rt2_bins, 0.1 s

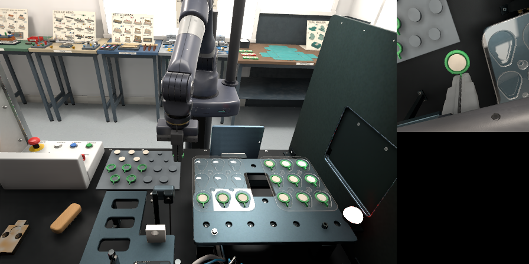R 587 -94 182, 0 -1 -100, 2 100 -1, 1. Base. Camera 1140 -66 646, -83 4 -56, 3 100 4

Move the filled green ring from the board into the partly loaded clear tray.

0 135 145 130 129 128 129 255 128 128 128
